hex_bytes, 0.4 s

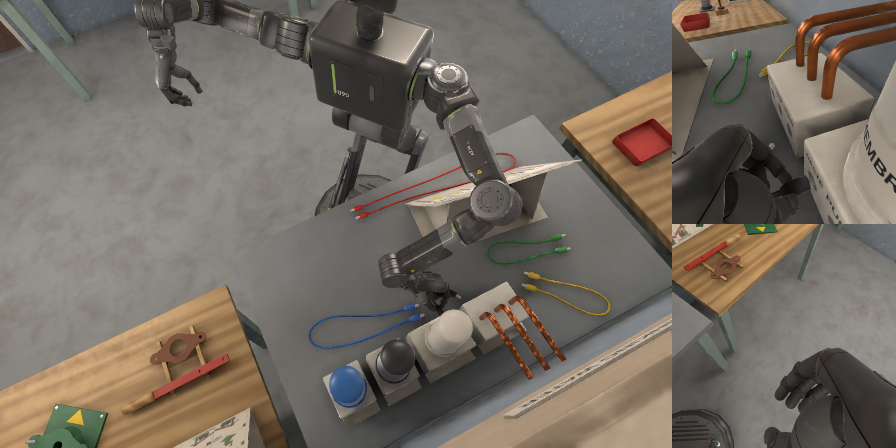R -456 886 810, 48 88 -1, -73 39 -56, 28, tips 15 25 124, 21 69 125, 4 68 125, -12 69 122, -28 71 110. L 218 1204 280, 18 87 -47, -90 -5 -44, 2, tips 14 -36 123, 15 -60 125, 6 -44 69, -10 -40 61, -21 -40 55. Base. Camera 2089, -6 91 41, 100 6 0

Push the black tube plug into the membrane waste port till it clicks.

8037F5801800800800B4D80080080080080080080080080080080080080080080085181A82F800800800FFF80480581680A8127F68017FD7DD8017F47DE7F57F87DE7FD7FD800
